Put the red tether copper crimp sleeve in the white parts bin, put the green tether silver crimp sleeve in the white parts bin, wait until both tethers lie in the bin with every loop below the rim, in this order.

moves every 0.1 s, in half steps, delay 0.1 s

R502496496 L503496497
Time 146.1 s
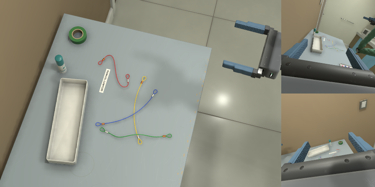C568 R557748383406507533533502594110e647860392 L430790271527507596596486475110e489826124

R493504501500498497500
R480518507502492493493
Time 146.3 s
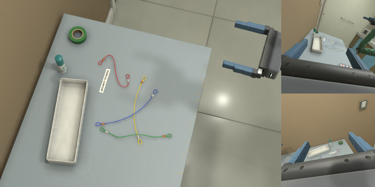C568 R556748384406508532532502595110e648860392 L430789271527507596596486475110e489826124

R458536515504486489500
R440554523504480483488
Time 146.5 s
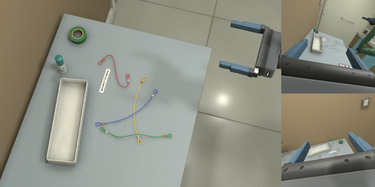C568 R552752385405511528528499596103e648861391 L430789271527507596596486475110e489826124

R427564529504478480500
R421570531506474479494
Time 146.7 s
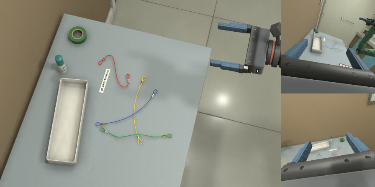C568 R545759389404518520520496598098e649862390 L430790271527507596596486475110e489826124

R423570530506474479500
R424568529506476479495
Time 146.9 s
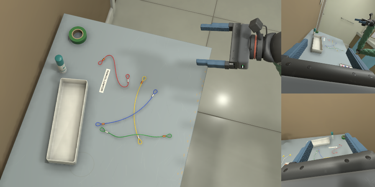C568 R536767392404525512510493599092e650862390 L430790272527507596596486475110e489826124

R424570529504476478500
R424570532504474478495
